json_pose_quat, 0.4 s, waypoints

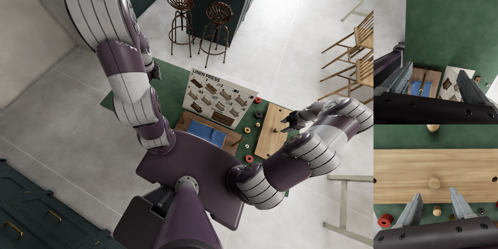R 512 -398 121, -1 1 -100, -98 -18 1, 57. L 306 383 310, 0 0 -100, 100 1 0, 92. Base. Camera -7 25 856, 32 16 -93, 45 -89 0
{"right": {"position": [0.512, -0.398, 0.121], "rotation": [0.002, 0.768, -0.641, -0.008], "gripper": 0.057}, "left": {"position": [0.306, 0.383, 0.310], "rotation": [0.001, 0.702, 0.712, 0.002], "gripper": 0.092}, "base": [0.000, 0.000, 0.000]}

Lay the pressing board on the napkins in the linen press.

{"right": {"position": [0.513, -0.401, 0.048], "rotation": [0.000, 0.768, -0.641, -0.002], "gripper": 0.053}, "left": {"position": [0.306, 0.383, 0.309], "rotation": [0.000, 0.702, 0.712, 0.002]}}
